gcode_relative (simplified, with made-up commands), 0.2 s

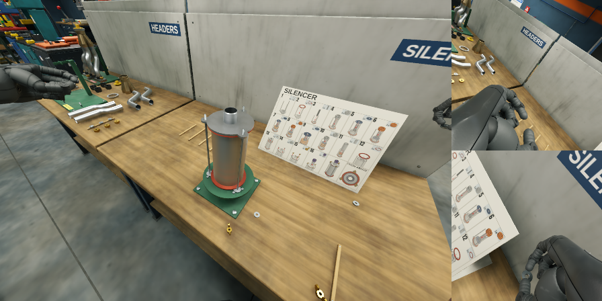R 495 -669 264, 1 -1 -100, 99 -15 1, 5, tips 18 32 106, 18 61 108, 6 45 64, -10 43 57, -22 41 52. L 591 310 367, 32 -88 -35, -94 -34 0, 7, tips 18 -31 107, 18 -63 108, 7 -44 74, -10 -40 66, -22 -39 59. Base. Head -5 31. Camera 170 -9 504, 75 -7 -66, -9 -100 1

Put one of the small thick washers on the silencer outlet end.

T1 G91 G1 X-12.0 Y8.2 Z43.9 A0.0 B-0.3 C2.1 S0.0
T2 G91 G1 X0.0 Y0.0 Z0.0 A0.0 B0.0 C0.0 S7.4
